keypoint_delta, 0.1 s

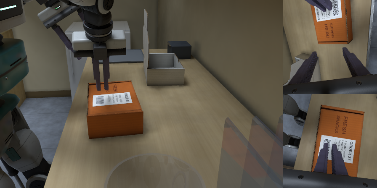R -113 281 681, -6 94 34, 98 0 17, 10. L -170 207 806, 49 87 8, -85 50 -15, 70. Base. Camera 401, 0 41 91, 100 0 0

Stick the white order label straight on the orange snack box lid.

R506469463464499494536499507 L500500500499500500499499500 B500500500
